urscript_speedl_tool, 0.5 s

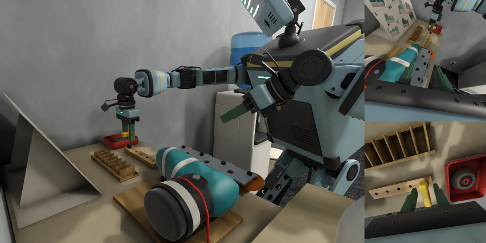R -219 285 834, 1 100 0, -67 0 74, 40. L 130 124 542, -65 59 49, 60 -1 80, 50. Base. Camera 357, 0 25 97, 100 -1 0

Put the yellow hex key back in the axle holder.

speedl(in_tool([-0.003, -0.002, -0.063, -0.01, 0.02, 0.00]), a=5) # right
rq_move(155) # right
speedl(in_tool([0.000, 0.000, 0.000, 0.00, 0.00, 0.00]), a=5) # left
rq_move(139) # left
set_base([0.000, 0.000, 0.000])
